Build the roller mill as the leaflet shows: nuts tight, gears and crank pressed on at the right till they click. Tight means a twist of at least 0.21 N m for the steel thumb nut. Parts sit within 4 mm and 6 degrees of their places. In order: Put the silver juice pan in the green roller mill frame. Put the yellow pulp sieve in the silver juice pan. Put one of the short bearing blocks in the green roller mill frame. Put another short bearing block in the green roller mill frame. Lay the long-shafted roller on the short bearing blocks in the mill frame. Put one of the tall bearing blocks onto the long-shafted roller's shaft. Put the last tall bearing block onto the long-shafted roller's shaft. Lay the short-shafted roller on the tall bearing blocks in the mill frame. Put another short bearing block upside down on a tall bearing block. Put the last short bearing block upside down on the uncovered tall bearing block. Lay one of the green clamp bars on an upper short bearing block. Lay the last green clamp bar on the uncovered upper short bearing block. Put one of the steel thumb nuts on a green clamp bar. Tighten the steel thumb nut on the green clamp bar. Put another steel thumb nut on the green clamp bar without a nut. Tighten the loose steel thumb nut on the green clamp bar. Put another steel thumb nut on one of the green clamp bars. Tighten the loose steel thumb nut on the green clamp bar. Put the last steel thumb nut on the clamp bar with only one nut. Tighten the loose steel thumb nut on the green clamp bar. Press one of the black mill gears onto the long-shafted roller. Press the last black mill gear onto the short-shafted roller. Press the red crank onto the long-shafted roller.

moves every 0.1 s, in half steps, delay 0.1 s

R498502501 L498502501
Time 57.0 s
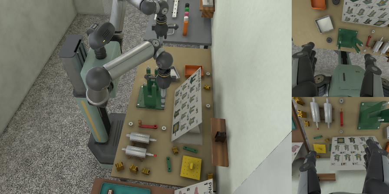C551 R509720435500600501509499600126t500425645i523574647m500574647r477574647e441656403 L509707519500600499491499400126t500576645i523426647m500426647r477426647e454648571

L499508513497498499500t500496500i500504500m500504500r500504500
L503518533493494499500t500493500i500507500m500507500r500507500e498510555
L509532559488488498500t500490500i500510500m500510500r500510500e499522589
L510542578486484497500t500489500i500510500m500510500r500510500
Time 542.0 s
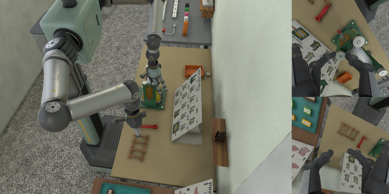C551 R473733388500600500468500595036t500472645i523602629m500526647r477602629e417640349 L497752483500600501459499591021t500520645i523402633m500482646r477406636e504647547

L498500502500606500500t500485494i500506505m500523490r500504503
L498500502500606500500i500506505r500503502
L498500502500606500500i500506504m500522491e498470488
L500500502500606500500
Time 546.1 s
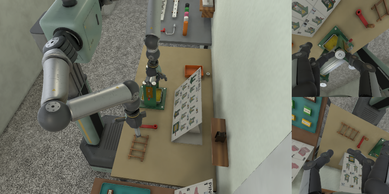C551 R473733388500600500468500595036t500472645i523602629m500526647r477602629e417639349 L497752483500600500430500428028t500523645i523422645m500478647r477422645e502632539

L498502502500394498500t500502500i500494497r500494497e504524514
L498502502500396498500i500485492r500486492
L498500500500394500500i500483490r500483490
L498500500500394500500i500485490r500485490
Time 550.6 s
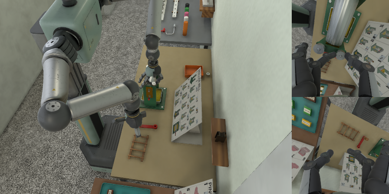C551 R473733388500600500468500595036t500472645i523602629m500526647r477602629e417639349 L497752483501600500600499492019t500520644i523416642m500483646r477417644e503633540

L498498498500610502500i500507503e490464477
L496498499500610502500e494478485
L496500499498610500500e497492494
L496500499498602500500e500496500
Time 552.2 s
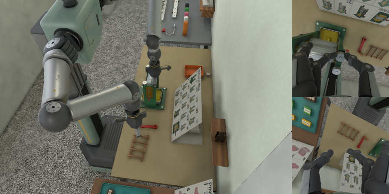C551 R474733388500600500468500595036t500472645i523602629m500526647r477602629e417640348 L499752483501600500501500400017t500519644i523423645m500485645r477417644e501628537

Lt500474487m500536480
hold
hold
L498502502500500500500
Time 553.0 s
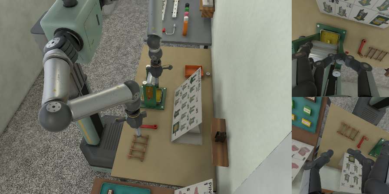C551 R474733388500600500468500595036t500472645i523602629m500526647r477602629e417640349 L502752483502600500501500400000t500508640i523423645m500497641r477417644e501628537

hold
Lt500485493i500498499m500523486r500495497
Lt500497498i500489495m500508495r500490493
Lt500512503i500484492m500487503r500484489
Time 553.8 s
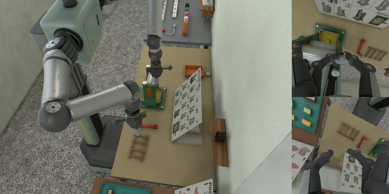C551 R474733388500600500468500595036t500472645i523602629m500526647r477602629e417640348 L500752483501600500500500400026t500526645i523401632m500482645r477406636e501628537

Lm500483502
Lm500498500r500496497
Lm500504499r500496497
Lm500506499r500496497
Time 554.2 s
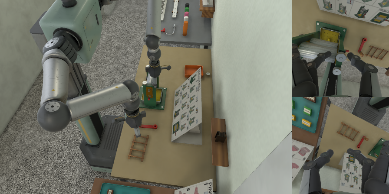C551 R473733388500600500468500595036t500472645i523602629m500526647r477602629e417640349 L500752483501600500501500400040t500528645i523398629m500470647r477402633e501629537

Lr500496496
Lm500502500
hold
hold
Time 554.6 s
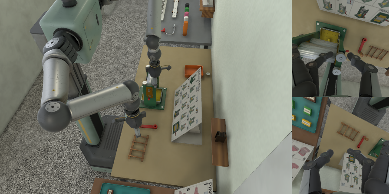C551 R473733388500600500468500595036t500472645i523602629m500526647r477602629e417640349 L500752483501600500501500400036t500528645i523398629m500474647r477398630e501629537

L490474502500502502500t500501500m500499500
L490450502498496502500
L527450506497466496500
L573462511497436492500t500501500m500499500
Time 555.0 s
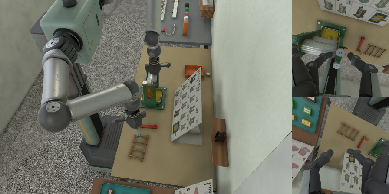C551 R473733388500600500468500595036t500472645i523602629m500526647r477602629e417640349 L501744483502600499511499401038t500528645i523398629m500473647r477398629e501624540

L603480514495418491500
L611500521493414491500
L605516538491412491500e508530537
L596528556491412491500
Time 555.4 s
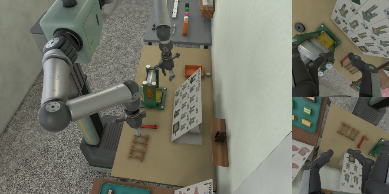C551 R474733388500600500468500595036t500472645i523602629m500526647r477602629e417640349 L525743488508600498568493427039t500529645i523398629m500473647r477398629e502628549

L580538572488412490500
L566544583486412490500e503562583
L555550595482412491500e496568592
L544554600482412491500e488562591
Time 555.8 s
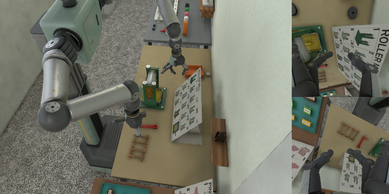C551 R473733388500600500468500595036t500472645i523602629m500526647r477602629e417640349 L540752506517599496598483487039t500529645i523398629m500473647r477398629e503640565

L538556599480412491500e481554586
L534556598479412493500
L532556598479416493500
L534556598477416494500
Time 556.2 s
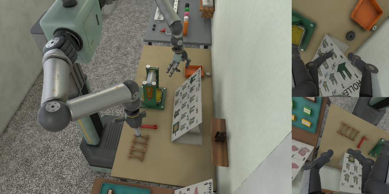C551 R473733388500600500468500595036t500472645i523602629m500526647r477602629e417640349 L549764528525597496583481552039t500529645i523398629m500473647r477398629e498652583

L531560596475416494500
L530560586475420494500e467550548
L524558575477430494500e475542532
L519554556479444495500
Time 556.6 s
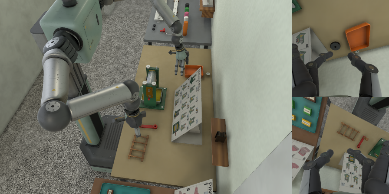C551 R473733388500600500468500595036t500472645i523602629m500526647r477602629e417640349 L556777547532595495538492592039t500529645i523398629m500473647r477398629e491663593

L511550535485462496500
L505546519491476497500
L501540508496488499500
L498532500
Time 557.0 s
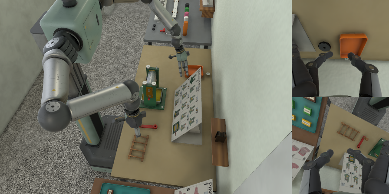C551 R473733388500600500468500595036t500472645i523602629m500526647r477602629e417640349 L558787553534594495517499599039t500529645i523398629m500473647r477398629e489670593

L498526498
L498520500
L498516500
L498516500
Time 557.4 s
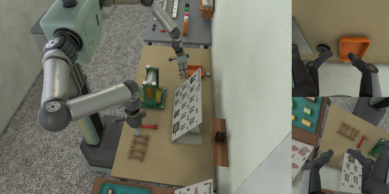C551 R473733388500600500468500595036t500472645i523602629m500526647r477602629e417640349 L557791553534594495517499599039t500529645i523398629m500473647r477398629e489673591

hold
hold
hold
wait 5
B503501500
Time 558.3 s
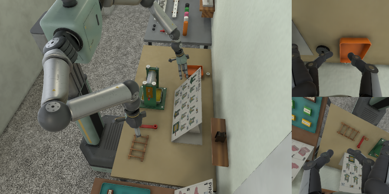C551 R473733388500600500468500595036t500472645i523602629m500526647r477602629e417640349 L558792553534594495517499599039t500529645i523398629m500473647r477398629e489674591

L498502498 B511503500
B522506500
B533510500
B541513500
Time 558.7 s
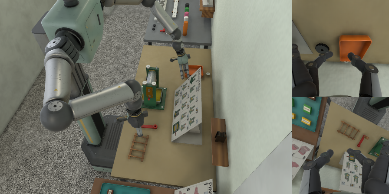C551 R479733389501600500468500595036t500472645i523602629m500526647r477602629e426640350 L563792553535594495517499599039t500529645i523398629m500473647r477398629e498674592

L505506503 B546514500
B546513501
B543512501
B537511500
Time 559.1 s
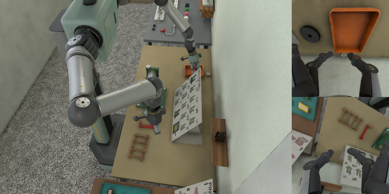C551 R501733392500600500468500595036t500472645i523602629m500526647r477602629e447640352 L585793557534594495517499599039t500529645i523398629m500473647r477398629e518674594

B528508500
B517505500
hold
L494496499500500498500
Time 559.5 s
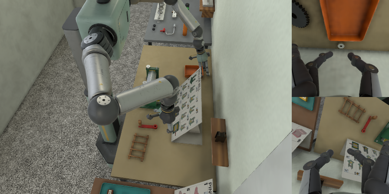C551 R512733394500600500468500595036t500472645i523602629m500526647r477602629e455640354 L596793558534594495517499599039t500529645i523398629m500473647r477398629e527674596

hold
hold
hold
hold
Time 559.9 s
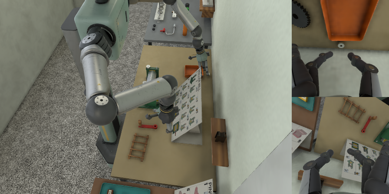C551 R511733393500600500468500595036t500472645i523602629m500526647r477602629e455640354 L595792558535594495517499599039t500529645i523398629m500473647r477398629e526674596

hold
hold
L509508495
L523520490498500502500
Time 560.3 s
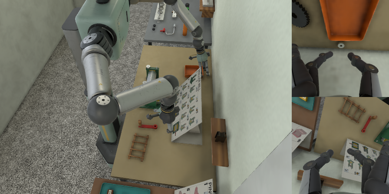C551 R511733393500600500468500595036t500472645i523602629m500526647r477602629e455640354 L595793558535594495517499599039t500529645i523398629m500473647r477398629e527675595

L521528493
R500502500 L514530498
L508526499
L506520497
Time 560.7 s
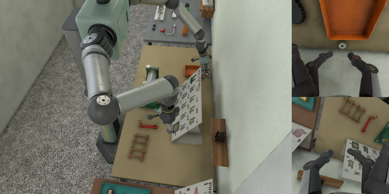C551 R511733393500600500468500595036t500472645i523602629m500526647r477602629e455640354 L600799556533594494517500599039t500529645i523398629m500473647r477398629e528680588

L506516499
L504514499
L500510500
hold
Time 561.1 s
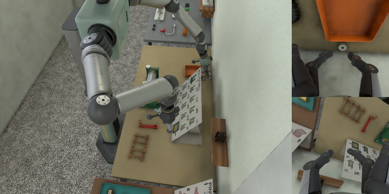C551 R511733393500600500468500595036t500472645i523602629m500526647r477602629e455640354 L601802556534594494517500599039t500529645i523398629m500473647r477398629e528682585

hold
hold
hold
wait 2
L497516507
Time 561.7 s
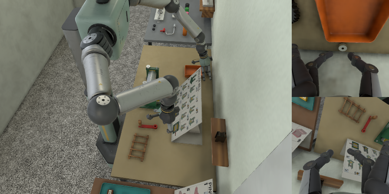C551 R511733393500600500468500595036t500472645i523602629m500526647r477602629e455640354 L601802556534594494517500599039t500529645i523398629m500473647r477398629e528682585

L498532510
L503540506
L508536501
L506522499
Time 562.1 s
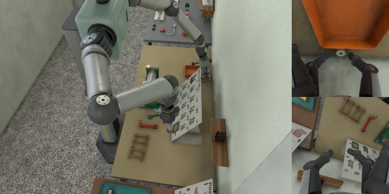C551 R511733393500600500468500595036t500472645i523602629m500526647r477602629e455640354 L602809557533594494517500599039t500529645i523398629m500473647r477398629e527688579

hold
hold
hold
Lt500498500m500502500
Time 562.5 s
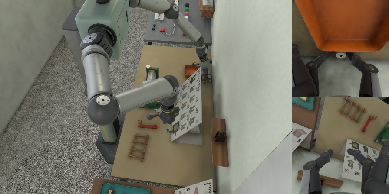C551 R511733393500600500468500595036t500472645i523602629m500526647r477602629e455640354 L602810557534594494517500599039t500529645i523398629m500473647r477398629e527689578

Lt500495500m500505500
Lt500491500m500509500
Lt500495500m500505500
Lt500495500m500505500
Lt500499500m500502500
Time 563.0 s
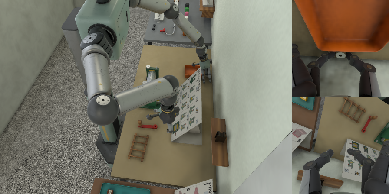C551 R511733393500600500468500595036t500472645i523602629m500526647r477602629e455640354 L602810557534594494517500599026t500523645i523398629m500479647r477398629e527689578

Lt500495498i500502502m500508497r500502502
Lt500492497i500506505m500513495r500505504
Lt500491497m500514495r500506505
Lt500491497i500506505m500514495r500506505
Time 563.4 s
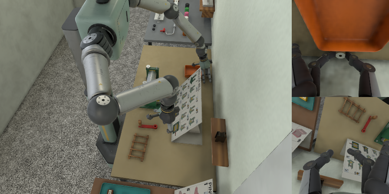C551 R511733393500600500468500595036t500472645i523602629m500526647r477602629e455640354 L602810557534594494517500599023t500521645i523402633m500481646r477402632e527689578

Lt500491497i500506505r500506505
Lt500490497i500507505m500514495r500507505
Li500507505r500507504
L498496500m500515495r500507504
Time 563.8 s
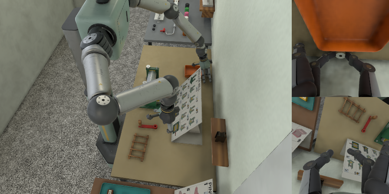C551 R511733393500600500468500595036t500472645i523602629m500526647r477602629e455640354 L602810557534594494517500599022t500521645i523409639m500481646r477410638e527689578

L494476501t500490497i500505503r500507504
L486452502500498500500t500489496m500516494r500507504
L469432499500488502500r500507504e502442564
L449418496499478504500i500503502m500517494r500507503e497436571
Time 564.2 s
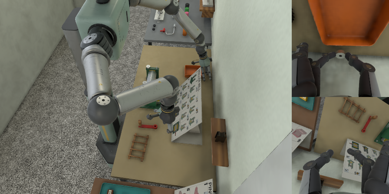C551 R511733393500600500468500595036t500472645i523602629m500526647r477602629e455640354 L599801557533594496513500599022t500521644i523414642m500481646r477417643e528681588

L434412490499470504500t500488496i500503502m500518493e490442568
L425414487499468504500e485452559
L421414484499466504500i500500499e485460547
L419416484501466504500i500499499e489466534
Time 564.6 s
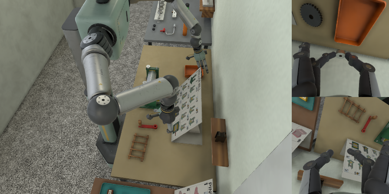C551 R511733393500600500468500595036t500472645i523602629m500526647r477602629e455640354 L584781554532595502490501599022t500521644i523417643m500481646r477422645e524669602

L416418483501466504500i500500499e493470523
L416416483501464504500i500503502e498472514
L418418482501464504500e508472497
L419420476503464504500i500504502e523464480
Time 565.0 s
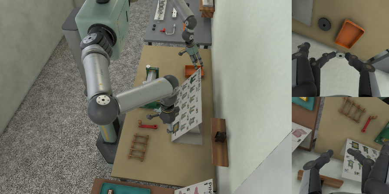C551 R511733393500600500468500595036t500472645i523602629m500526647r477602629e455640354 L566762550529595510465501594022t500521644i523418644m500481646r477422645e523663606

L422418466502464502500i500501500e542436457
L426420455502464502500e555410427
L440428440504466501500i500501500e563404395
L455440430506466501500e556408376
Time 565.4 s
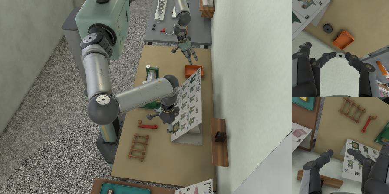C551 R511733393500600500468500595036t500472645i523602629m500526647r477602629e455640354 L551745540526595517443501582022t500521644i523420644m500481646r477422645e533646592

L475456427504470499500e541418370
L489470431504476499500e526432381
L497482440502480500500e513448401
L497488452502484500500e504458420
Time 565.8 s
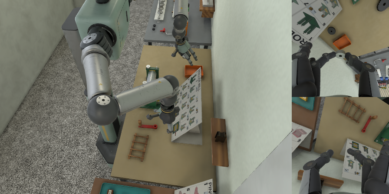C551 R511733393500600500468500595036t500472645i523602629m500526647r477602629e455640354 L548738525523594524428500570022t500521644i523421645m500481646r477422645e540632568

L498490464502488500500e500468437
L500492472500490500500e496468450
L498496476500494498500e496474460
L500496484500496498500e495482470
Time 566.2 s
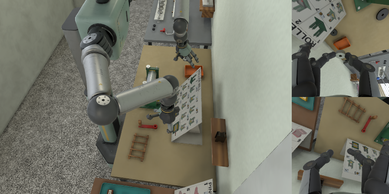C551 R511733393500600500468500595036t500472645i523602629m500526647r477602629e455640354 L548736518522594526423500564022t500521644i523421645m500481646r477422645e539625556

L500496486500496500500e497490478
L498498488500496500500
hold
L498500498
